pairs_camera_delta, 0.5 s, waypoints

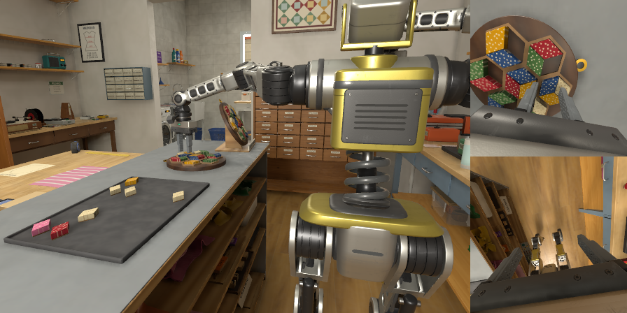R 515 -237 1018, 1 97 24, 96 6 -28, 110. L -210 -31 1228, 1 97 24, -79 -14 60, 41. Base. Camera 313, -1 -97 -24

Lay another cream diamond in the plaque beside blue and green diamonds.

R: position x=+0 y=+0 z=+0 rotation rx=+0.1 ry=+0.0 rz=+0.0 | L: position x=-46 y=+19 z=-177 rotation rx=-0.1 ry=-24.9 rz=-6.3 | base forward=+0 left=+0 turn_left=+0.0
